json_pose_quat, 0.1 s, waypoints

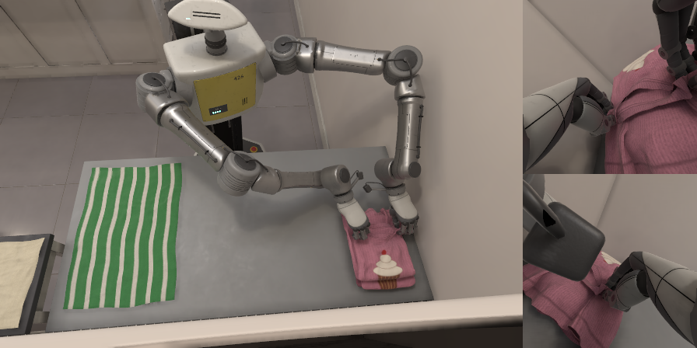R 712 262 848, 35 17 -92, 94 -9 34, 0, tips 18 46 132, 21 63 135, 6 62 135, -11 57 132. L 760 399 844, 34 10 -93, -94 5 -34, 0, tips 19 -49 131, 24 -65 136, 7 -62 135, -11 -57 131. Base. Camera 805 -199 1844, -40 21 -89, 41 91 3
{"right": {"position": [0.712, 0.262, 0.848], "rotation": [0.059, 0.712, 0.673, 0.191], "gripper": 0.000, "thumb": [0.018, 0.046, 0.132], "index": [0.021, 0.063, 0.135], "middle": [0.006, 0.062, 0.135], "ring": [-0.011, 0.057, 0.132]}, "left": {"position": [0.760, 0.399, 0.844], "rotation": [0.160, -0.684, 0.706, -0.087], "gripper": 0.000, "thumb": [0.019, -0.049, 0.131], "index": [0.024, -0.065, 0.136], "middle": [0.007, -0.062, 0.135], "ring": [-0.011, -0.057, 0.131]}, "base": [0.000, 0.000, 0.000]}

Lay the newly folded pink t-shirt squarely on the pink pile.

{"right": {"position": [0.713, 0.263, 0.848], "rotation": [0.054, 0.712, 0.675, 0.188], "thumb": [0.020, 0.072, 0.118], "index": [0.021, 0.042, 0.126], "middle": [0.006, 0.052, 0.130], "ring": [-0.011, 0.056, 0.132]}, "left": {"position": [0.760, 0.399, 0.845], "thumb": [0.021, -0.074, 0.119], "index": [0.022, -0.043, 0.127], "middle": [0.006, -0.052, 0.130]}, "base": [0.000, 0.000, 0.001]}
